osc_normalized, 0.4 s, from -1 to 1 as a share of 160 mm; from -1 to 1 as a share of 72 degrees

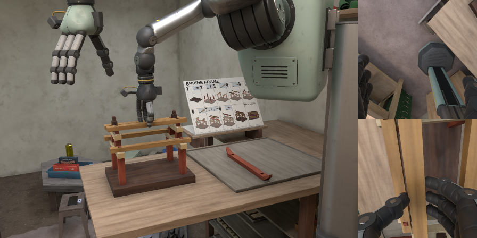R 573 -123 251, 2 -2 -100, 74 -67 3, 18, tips 0 -19 144, 23 17 146, 0 17 146, -23 18 146. L 429 317 485, 0 0 -100, 0 -100 0, 126, tips 0 76 145, 23 -74 147, 0 -74 147, -23 -74 147. Base. Camera -117 880 559, 47 -85 -24, -88 -48 -3

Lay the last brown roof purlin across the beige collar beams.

[-0.002, 0.002, -0.054, 0.000, 0.000, 0.000, 0.95, 0.000, 0.000, 0.000, 0.000, 0.000, 0.000, 0.000, 0.000, 0.000, 0.000, 0.000, 0.000, 0.000, 0.000, 0.000, 0.000, 0.000, 0.000, -1.00, 0.000, 0.000, 0.000, 0.000, 0.000, 0.000, 0.000, 0.000, 0.000, 0.000, 0.000, 0.000, 0.000, 0.000, 0.000]
